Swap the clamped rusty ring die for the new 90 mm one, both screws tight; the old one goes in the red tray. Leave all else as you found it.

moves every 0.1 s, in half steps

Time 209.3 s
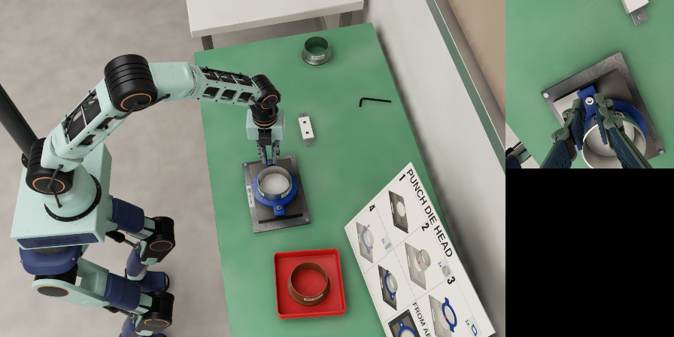C558 R483840474501600499600499494015e420719441

R504442501500496500503
R516452507500486498500
R531472512497476496500
R553488521497462493500
R570498527496446489500
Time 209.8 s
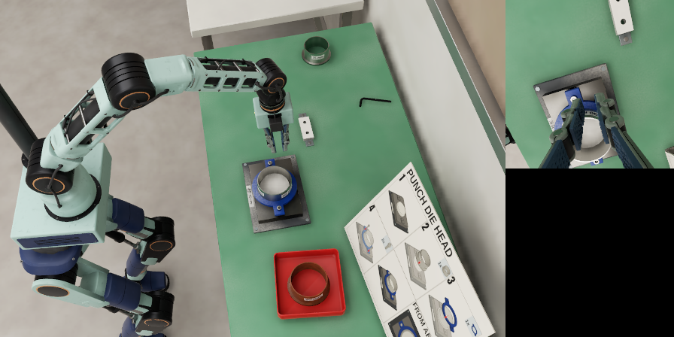C558 R492831477505600498598495519019e420718442

R584502533491434485500
R592502536489428484500
R595500537486426482500
R596500537484424483500
R595500537483426483500
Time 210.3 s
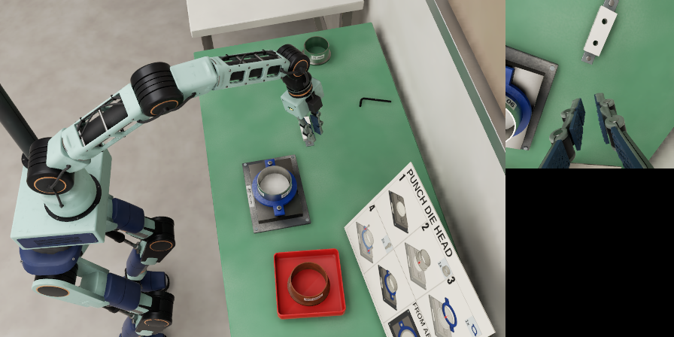C558 R515831486520598495567490573019e430732448

R590502536481430485500
R579502530481440487500
R562500525486454488500
R546498518490466490500
R529500511493480493500
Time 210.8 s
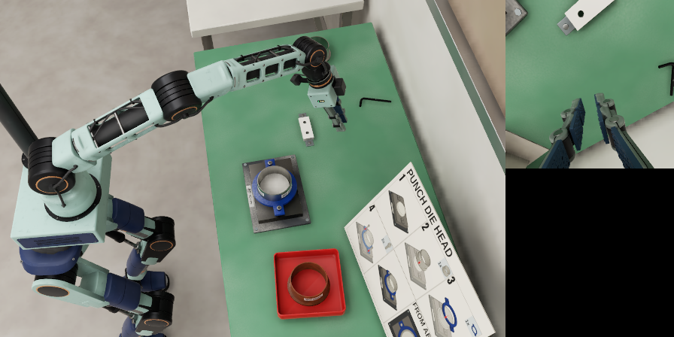C558 R535831494532595494521499598019e437747455

R515500503495490497500
R504500501
hold
hold
hold
B502503500
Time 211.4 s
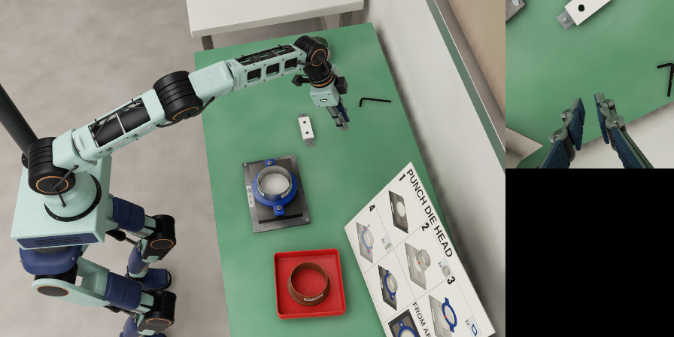C558 R536831495533594494518500598019e438749456

B506509500
B510515500
B514521500
B517526500
B520529500
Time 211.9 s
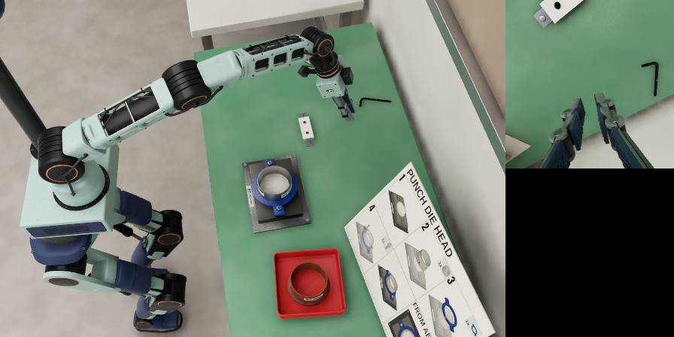C558 R541831504533594494518500598019e443749465

B522532500
B523534500
B524535500
B523534500
B522533500
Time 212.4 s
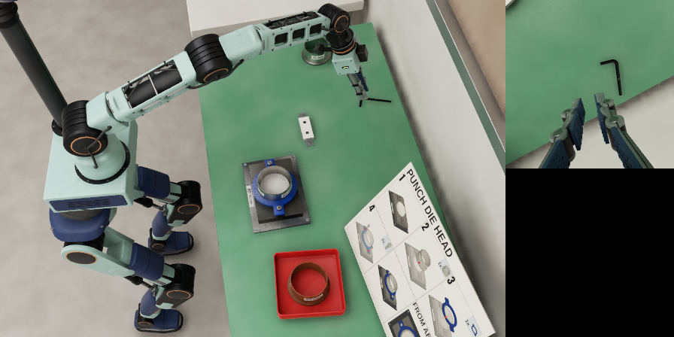C558 R553831523533594494518500598019e455749485

B520530500
B518526500
B515521501
B511516501
B507511500
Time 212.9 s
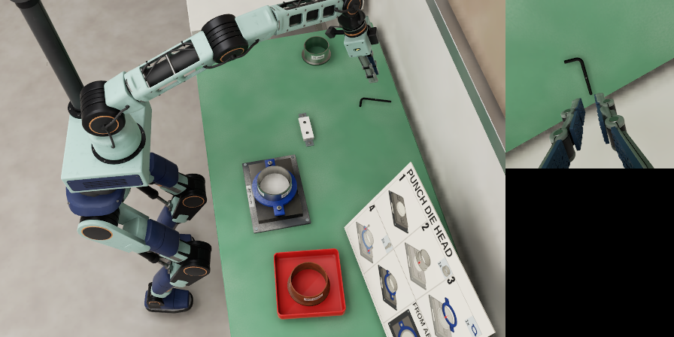C558 R562831538533594494518500598019e463749499

hold
hold
hold
hold
hold
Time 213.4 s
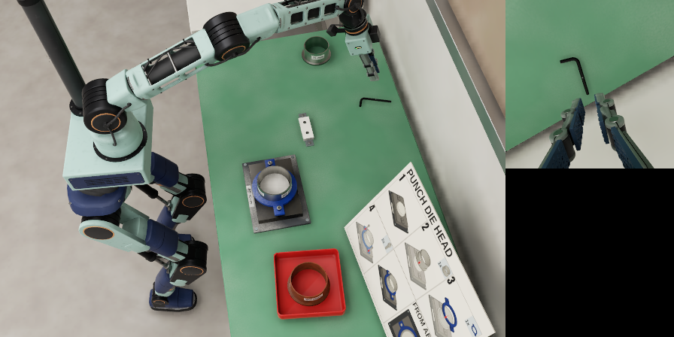C558 R562831538533594494518500598019e464749500

R502516498
R501532496
R503550493
R502558491500502498500
R503550493
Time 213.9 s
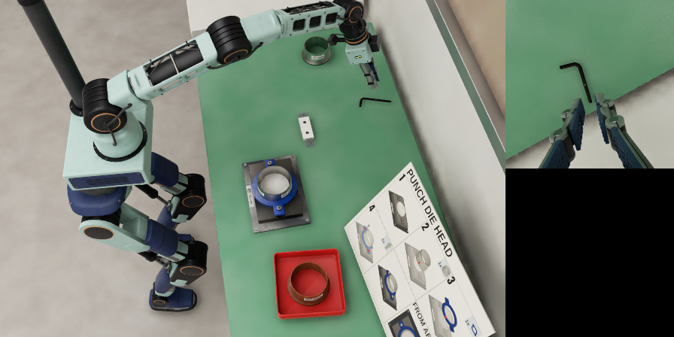C558 R563841537533594493519500598019e465752500

R501536496
R502518498
hold
hold
hold
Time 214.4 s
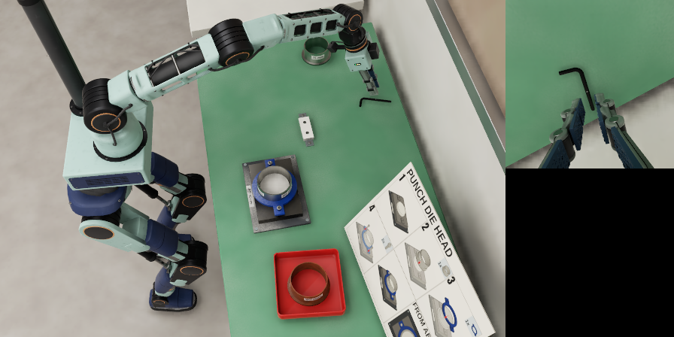C558 R563845536534594493519500598018e466755500

R502516498
R504530497
R506538497
R504534497500502500500
R502526498
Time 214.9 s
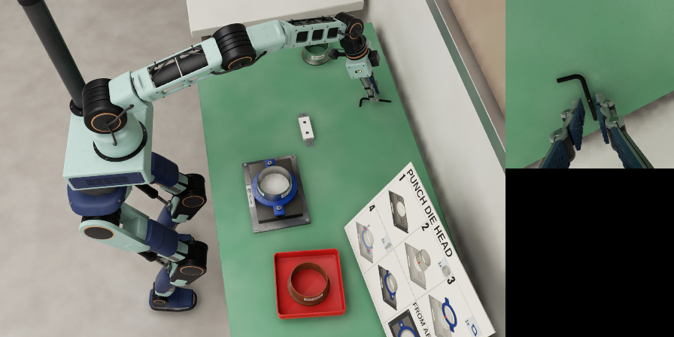C558 R564852536533594493519500598018e467759500

R502520498
R502514500
R500512500
R500510500
hold
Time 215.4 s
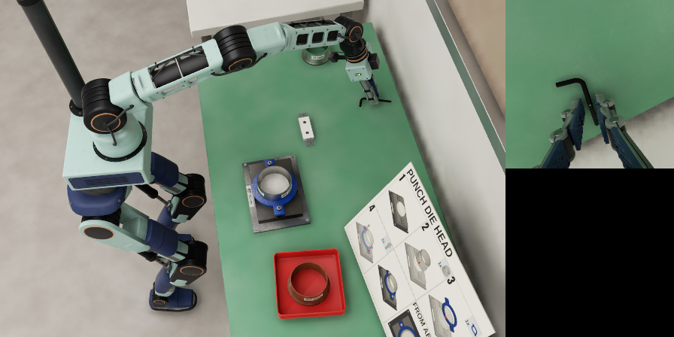C558 R564855536534594493520500598019e468761501

R500510500500500502491
R500510500500500502491
R500510500500500500491
R498508500500500500494
hold
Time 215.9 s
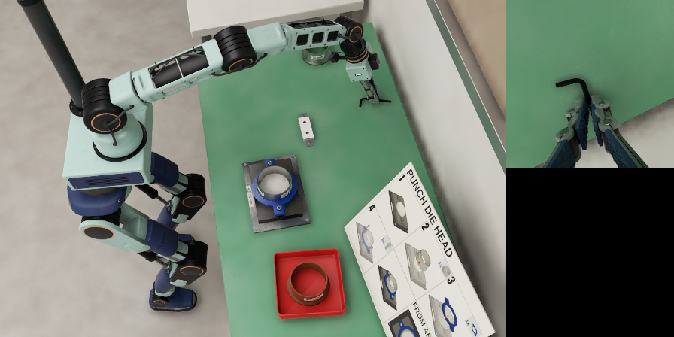C558 R564856535534594493520500598007e468761501

hold
hold
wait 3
R500490500
R500470500
R500440500
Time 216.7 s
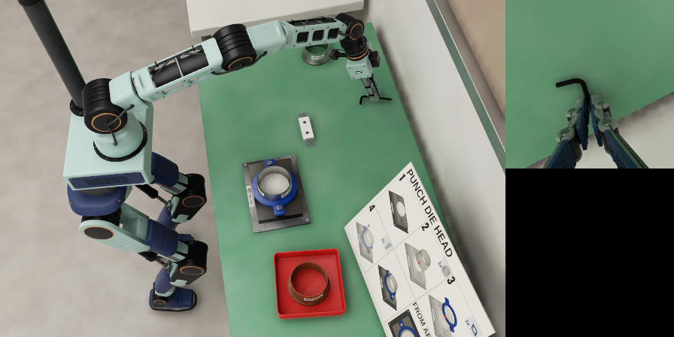C558 R564851535533594493520501598006e467760501

R498420500
R497416494500498500500
R493426485e489454474
R483448465500494502500e488448456
R472470440500488502500
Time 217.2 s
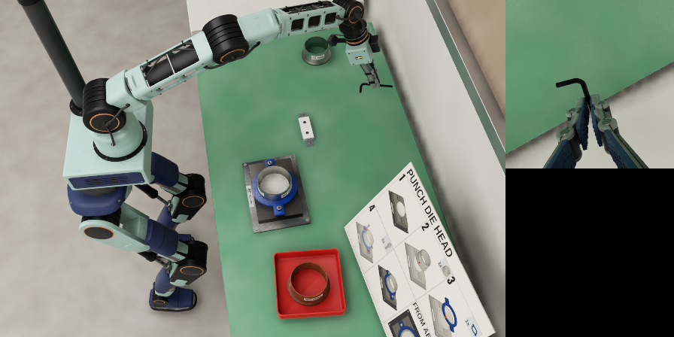C558 R561833530533594494516500599006e464746495

R462488420500484502500
R456496405500484502500
R453500401500482502500
R451500401500482502500
R451498401500482502500
